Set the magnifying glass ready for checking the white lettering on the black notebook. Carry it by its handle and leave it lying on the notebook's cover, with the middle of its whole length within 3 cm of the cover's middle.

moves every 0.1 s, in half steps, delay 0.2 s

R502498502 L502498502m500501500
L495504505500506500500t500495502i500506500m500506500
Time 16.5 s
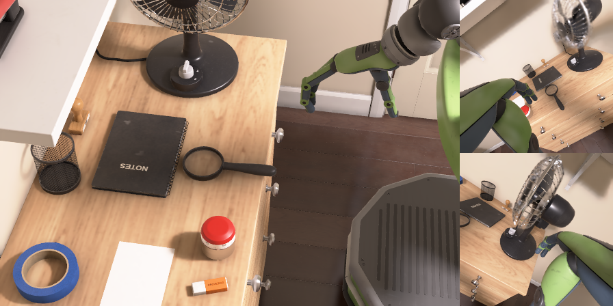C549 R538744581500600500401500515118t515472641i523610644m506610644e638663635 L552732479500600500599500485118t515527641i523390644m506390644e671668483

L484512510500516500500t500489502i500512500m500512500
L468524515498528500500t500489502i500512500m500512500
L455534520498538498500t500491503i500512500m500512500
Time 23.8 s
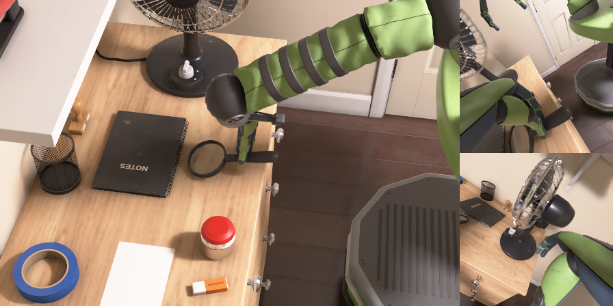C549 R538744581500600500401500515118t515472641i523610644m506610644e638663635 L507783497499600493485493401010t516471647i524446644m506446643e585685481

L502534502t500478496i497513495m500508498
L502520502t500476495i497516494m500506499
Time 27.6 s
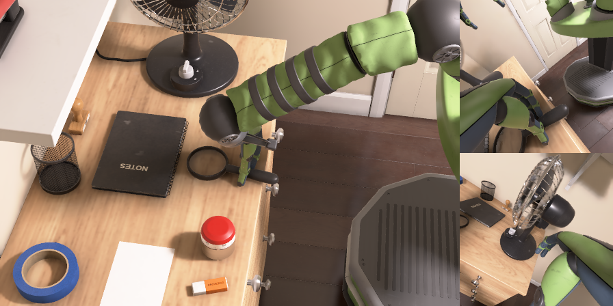C549 R538744581500600500401500515118t515472641i523610644m506610644e638663635 L508792494498600493469493405024t515476648i523439642m506436643e580689480

Lt500506499
Lt500498499i501502501m500504501
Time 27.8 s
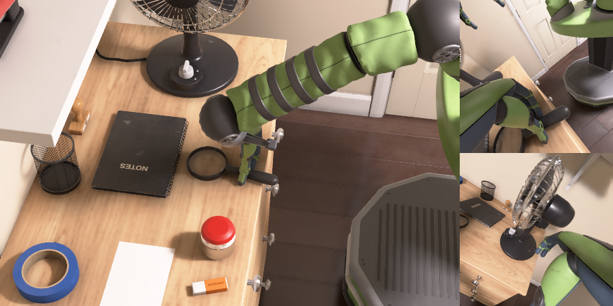C549 R538744581500600500401500515118t515472641i523610644m506610644e638663635 L508792494498600493469493405026t515478647i522438643m506437643e580689480

L502502502t500496500i501504501
L504504501t500495500m500505500
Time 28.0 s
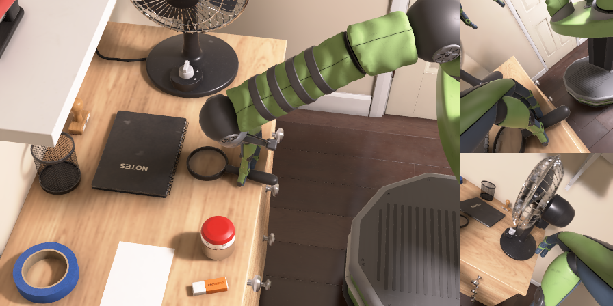C549 R538744581500600500401500515118t515472641i523610644m506610644e638663635 L508792494498600493469493405030t515482647i523438644m506437644e580689480

Lt500495500i500505500m500505500
Li500506500m500505500
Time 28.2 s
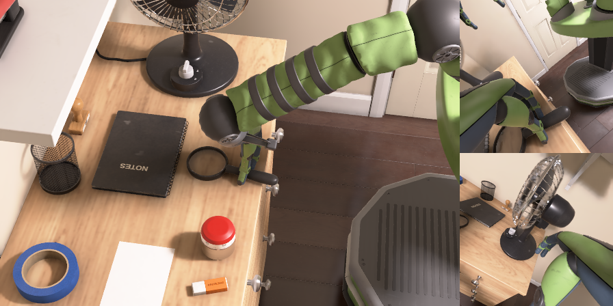C549 R538744581500600500401500515118t515472641i523610644m506610644e638663635 L508792494498600493469493405022t515478647i523441644m506441644e580689480

Lt500501500i500501500m500505500
Lt500495500i499503499m500501499
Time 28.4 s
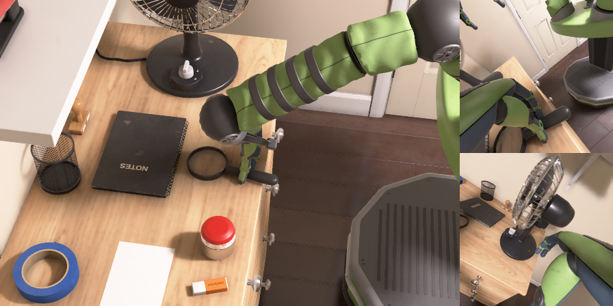C549 R538744581500600500401500515118t515472641i523610644m506610644e638663635 L508792495498600494469493405019t515477647i523442644m506443644e580689480

Lt501482500i498509496m500504497
L502498498t502470498i497515494m500507496
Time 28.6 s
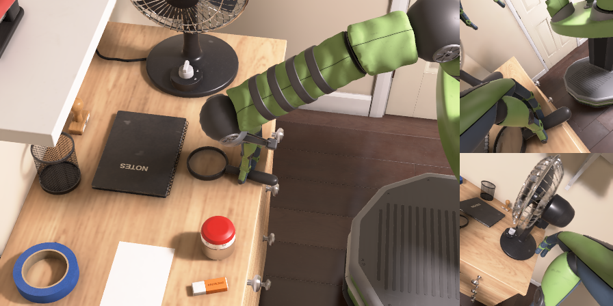C549 R538744581500600500401500515118t515472641i523610644m506610644e638663635 L508792495498600494469493405019t515478647i523443644m506444644e580689480

L502490498t502468497i497517493m500508496
L502474500t503469497m499509496
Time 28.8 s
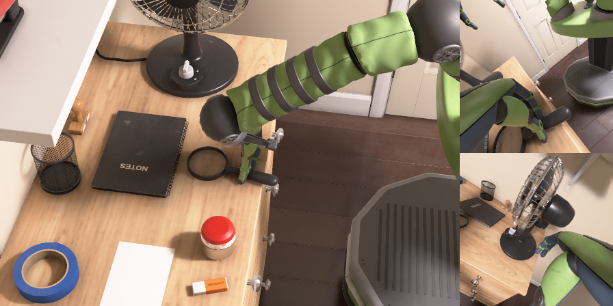C549 R538744581500600500401500515118t515472641i523610644m506610644e638663635 L508792494498600493469493405017t514475647i523443643m506444643e580690480

L502456500i498518492m499510496
L502440502
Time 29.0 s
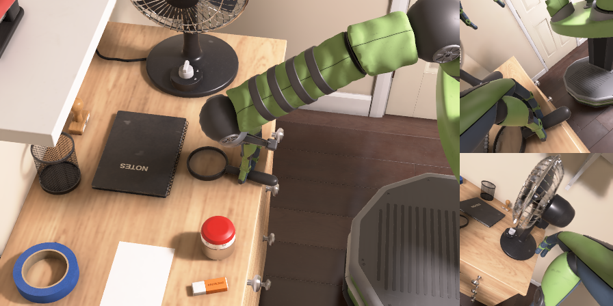C549 R538744581500600500401500515118t515472641i523610644m506610644e638663635 L508791494498600493469493405016t514474647i522443644m506443644e581689480

L502434502t504474498i498517494m500510496
L503444503t504472498i497517493m500511495
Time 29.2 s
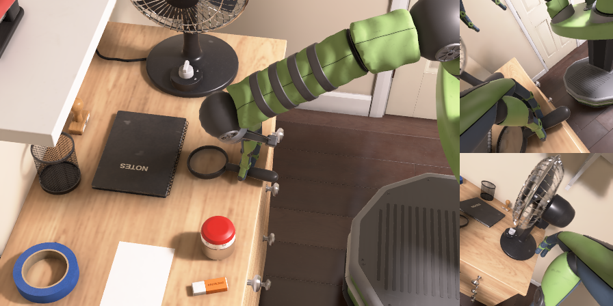C549 R538744581500600500401500515118t515472641i523610644m506610644e638663635 L508787494498600493469493405016t513474647i523443643m506443644e582688480

Lt504470497
L502482502i497518492
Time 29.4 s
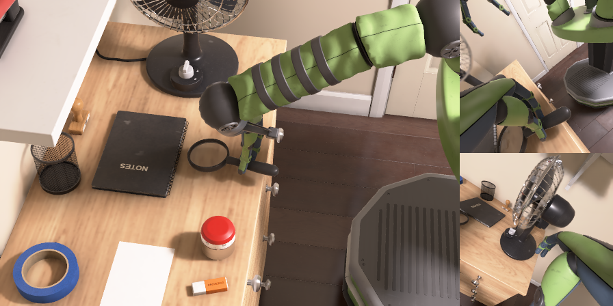C549 R538743581500600500401500515118t515472641i523610644m506610644e638663635 L508783494498600493469493405016t514474647i523443644m506443644e583687480

hold
hold
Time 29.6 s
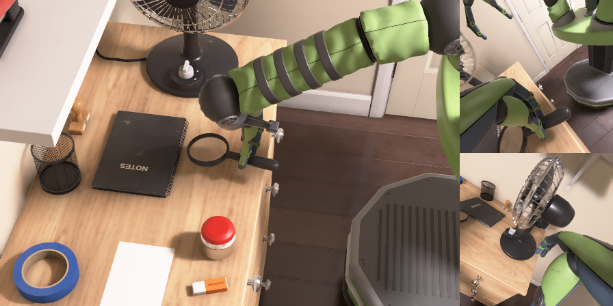C549 R538743581500600500401500515118t515472641i523610644m506610644e638663635 L508780494498600493469493405015t513474647i523443644m507443644e584686480

hold
L493496506500490502500
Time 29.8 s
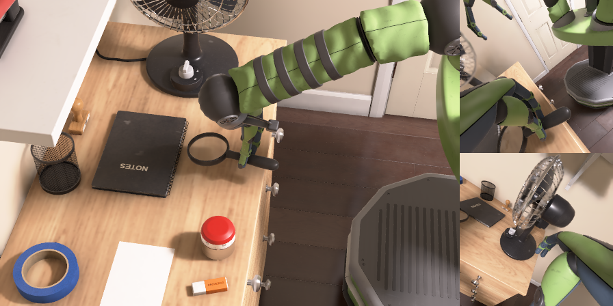C549 R538744581500600500401500515118t515472641i523610644m506610644e638663635 L508780494498600493469493405015t513474647i523444644m507443644e584686480

L482494510500480502500
L467490517502468502500t505470497
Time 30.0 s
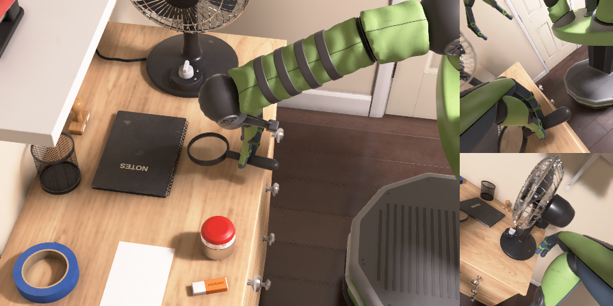C549 R538744581500600500401500515118t515472641i523610644m506610644e638663635 L508780494498600493470493405015t513474647i523444644m507443644e584686480

L459488521502460500500
L454488522500454500500
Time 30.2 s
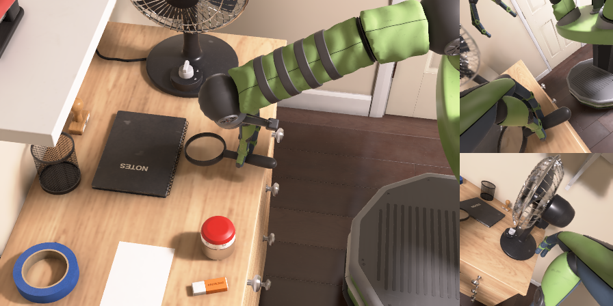C549 R538744581500600500401500515118t515472641i523610644m506610644e638663635 L506780495498600493477493403015t513474647i523444644m507443644e584686480

L452488523500452500500e490502519
L450488523500452502500e490500521
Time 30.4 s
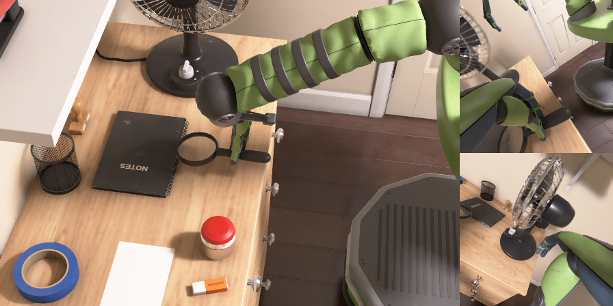C549 R538744581500600500401500515118t515472641i523610644m506610644e638663635 L502779497500600493489493401016t514474647i523444644m507443644e583687481

L450488523500452502500
L450490523500452502500
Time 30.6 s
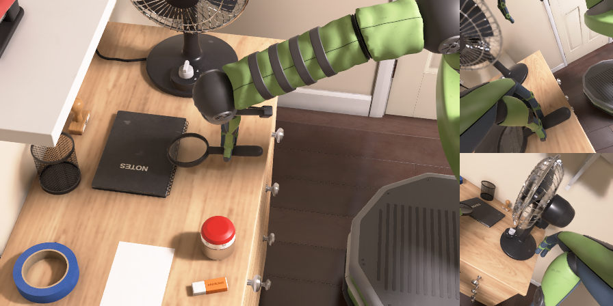C549 R538744581500600500401500515118t515472641i523610644m506610644e638663635 L498778498501600493503493400016t514474647i523444644m507443644e582687483

L450490523500452502500t506470497m499511494
L450490523500452502500
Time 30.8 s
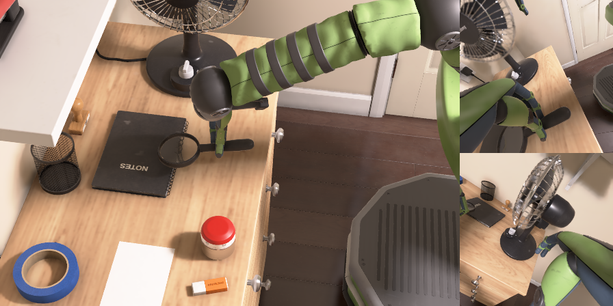C549 R538744581500600500401500515118t515472641i523610644m506610644e638663635 L494778500501600494517493402016t514474647i523444644m507443644e581687484

L450490523500452502500
L452492523500452502500
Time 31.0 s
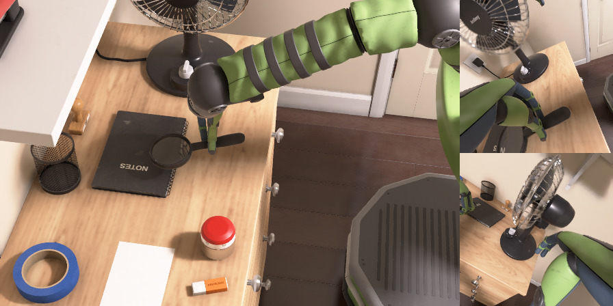C549 R538744581500600500401500515118t515472641i523610644m506610644e638663635 L489777502502600494530494405016t515474647i523443644m506444644e581687486

L452494523500452502500
L450494523500452500500
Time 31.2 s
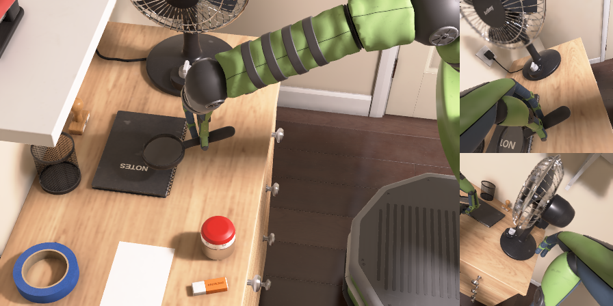C549 R538744581500600500401500515118t515472641i523610644m506610644e638663635 L485777503503600494542494410016t515474647i523443644m506444644e580687487

L450494523500452500500
L450496523500452502500
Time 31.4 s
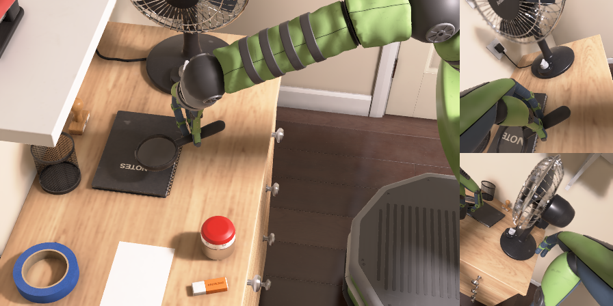C549 R538744581500600500401500515118t515472641i523610644m506610644e638663635 L481777505504600495554494416016t515474647i523443644m506444644e579687489

L450498523498452502500
L452500523498450502500
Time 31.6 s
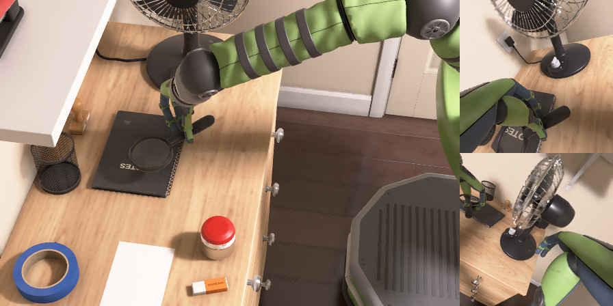C549 R538744581500600500401500515118t515472641i523610644m506610644e638663635 L477776507505600496565494424016t515474647i523443644m506444644e577688492

L450502523498452502500
L452504523500452502500
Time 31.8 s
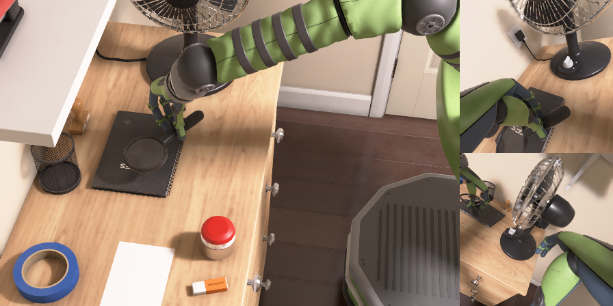C549 R538744581500600500401500515118t515472641i523610644m506610644e638663635 L473777509505600496575493434016t515474647i523443644m506444644e576688495

L452510523500452500500
L457518519500452500500
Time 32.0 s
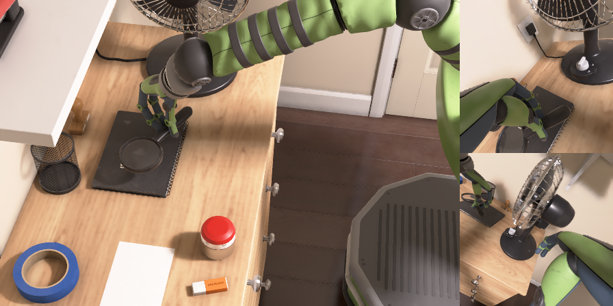C549 R538744581500600500401500515118t515472641i523610644m506610644e638663635 L468777510505600497583494445016t515474647i523443644m506444644e574689499

L461528519498454500500
L472540514498466502500
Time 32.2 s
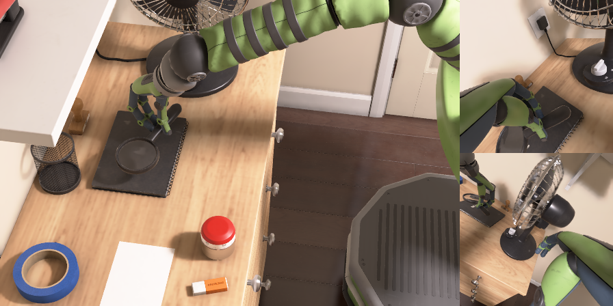C549 R538744581500600500401500515118t515472641i523610644m506610644e638663635 L464778512506600498590493457015t515474647i523443644m506444644e572690504

L482546510498480502500
L491540504
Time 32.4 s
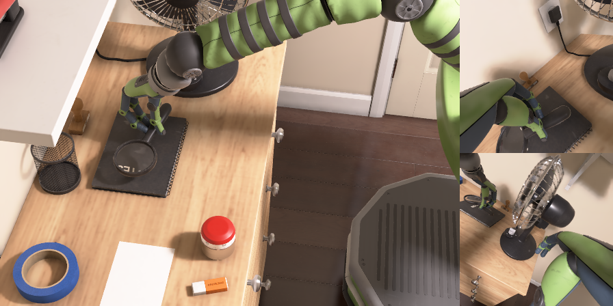C549 R538744581500600500401500515118t515472641i523610644m506610644e638663635 L461782513507600499594493468015t515474647i523443644m506444644e570692508

L497528503
L500512502
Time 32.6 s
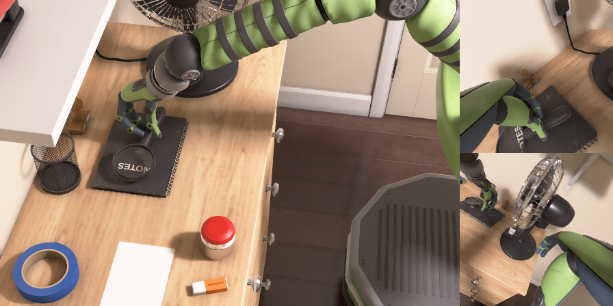C549 R538744581500600500401500515118t515472641i523610644m506610644e638663635 L460785514506600499595494471015t515474647i523443644m506444644e570693509

L502504502
hold
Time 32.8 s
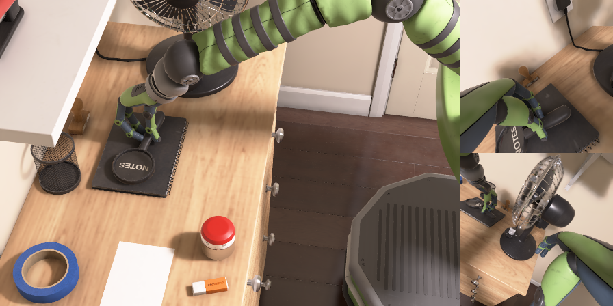C549 R538744581500600500401500515118t515472641i523610644m506610644e638663635 L460787514506600499596494471015t515474647i523443644m506444643e568694509

hold
hold
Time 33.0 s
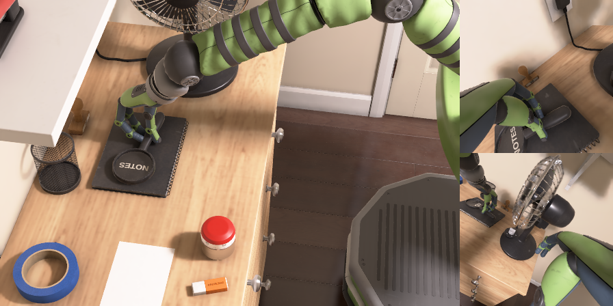C549 R538744581500600500401500515118t515472641i523610644m506610644e638663635 L460788514506600498596494471015t515474647i523443644m506444643e568695509

L502500502500498500500t503477499i498513495m500507497
Lt501492500i499505498m500503499
Lt500501500i500499500m500499500
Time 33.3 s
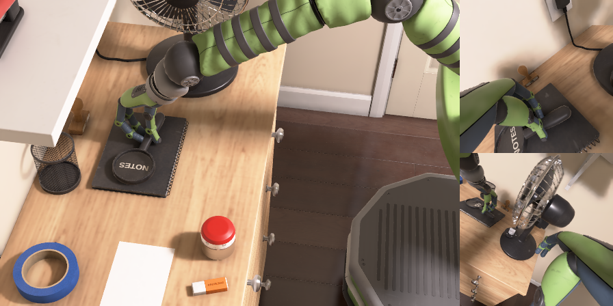C549 R538744581500600500401500515118t515472641i523610644m506610644e638663635 L460788514506600498596494471016t515474647i523443644m506444643e568695509

L502498502500500500500t500501500i500499500m500499500
L502494500t500502500i500498500m500498500
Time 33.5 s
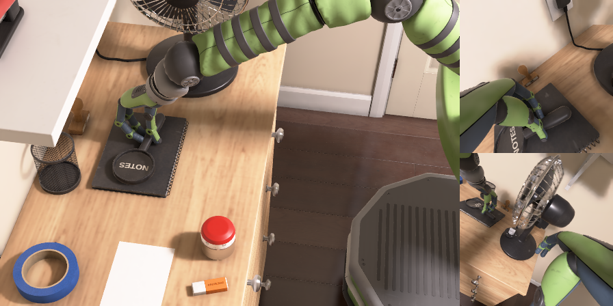C549 R538744581500600500401500515118t515472641i523610644m506610644e638663635 L460788514506600499596494472018t515475647i523442644m506443644e568695510

L502490500t500502500i500498499m500498499
L504476499t500505500i500495500m500494500e504496509
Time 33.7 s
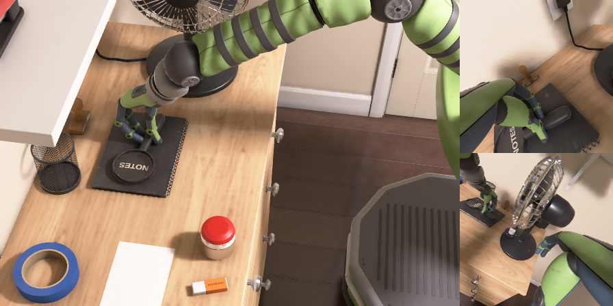C549 R538744581500600500401500515118t515472641i523610644m506610644e638663635 L460788514506600499596494472020t515477647i524441644m506442644e568695510

L506460499t500511500i500490500m500489500
L514432497t500516499i500485500m500485500
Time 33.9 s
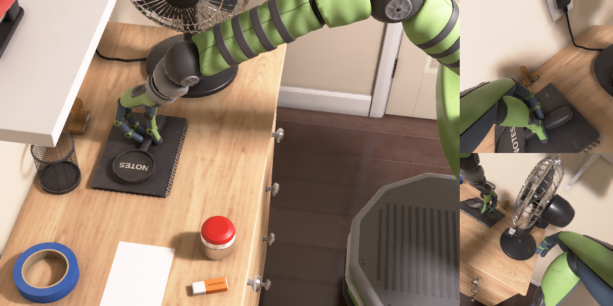C549 R538744581500600500401500515118t515472641i523610644m506610644e638663635 L460787514506600499596494472024t515478647i524439643m506440643e568694510

L521408491t500518498i500483500m500483500
L537396484t500517497i500483500m500483500
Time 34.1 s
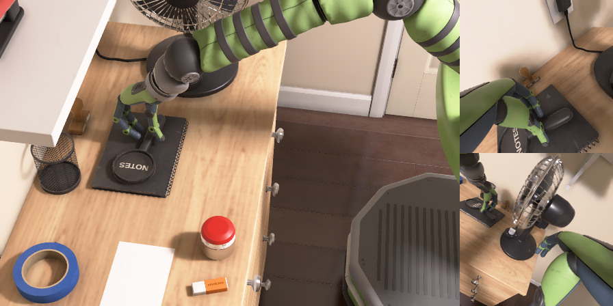C549 R538744581500600500401500515118t515472641i523610644m506610644e638663635 L460783514506600499596494472041t515487647i524431644m506431644e570693511

L550398477
L560418473
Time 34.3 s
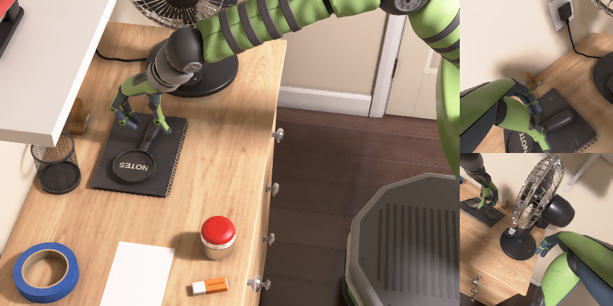C549 R538744581500600500401500515118t515472641i523610644m506610644e638663635 L462775513506600499596494472063t515498645i524420644m506420644e573689510

L556438476
L541464483
